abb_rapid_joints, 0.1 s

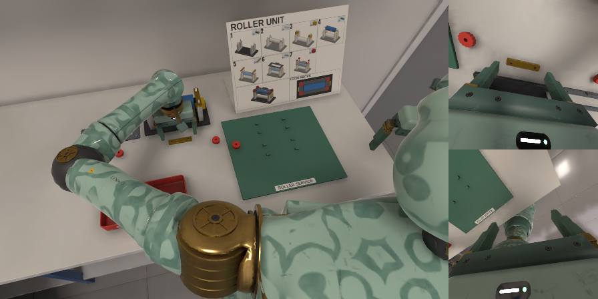R joints 108 49 -87 132 -115 115 -130, 350 -177 1067, 0 0 -100, -9 -100 0, 110. L joints 68 67 -69 97 111 -103 78, 464 406 907, -1 0 -100, -30 95 0, 95. Torso joints 330. Base. Camera -5 225 1584, 52 3 -85, 7 -100 0
T_ROB_R: MoveAbsJ [107.5,49.2,-86.8,131.6,-115.3,114.5,-129.9], vmax, fine, tool0;
T_ROB_R: g_MoveTo 110.0;
T_ROB_L: MoveAbsJ [68.0,66.8,-69.1,96.9,110.7,-103.2,78.1], vmax, fine, tool0;
T_ROB_L: g_MoveTo 94.6;
Set_torso [329.7];
Set_base [0.0,0.0,0.0];

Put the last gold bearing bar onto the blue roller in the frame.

T_ROB_L: MoveAbsJ [66.9,66.6,-69.1,96.6,109.4,-101.7,77.1], vmax, fine, tool0;
